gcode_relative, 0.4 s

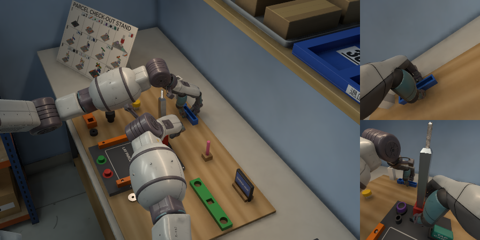R 697 246 97, 4 47 -88, 99 7 9, 46, tips 21 24 153, 29 90 155, 6 91 155. L 878 386 36, 5 0 -100, -100 -1 -5, 23, tips 21 -36 153, 30 -80 155, 6 -79 155. Base. Camera 268 -699 1057, 35 67 -65, 90 -44 3

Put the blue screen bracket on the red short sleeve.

T1 G91 G1 X7.8 Y-45.0 Z11.4 A0.0 B0.0 C0.0 S38.3
T1 M100 (thumb) 0.0 7.1 0.0
T1 M100 (index) 0.0 -5.1 0.0
T1 M100 (middle) 0.0 -5.1 0.1
T2 G91 G1 X0.0 Y0.0 Z0.0 A0.0 B0.0 C0.0 S5.1
T2 M100 (thumb) 1.1 -13.7 -4.6
T2 M100 (index) -1.0 7.7 -2.6
T2 M100 (middle) 0.0 3.3 -2.4
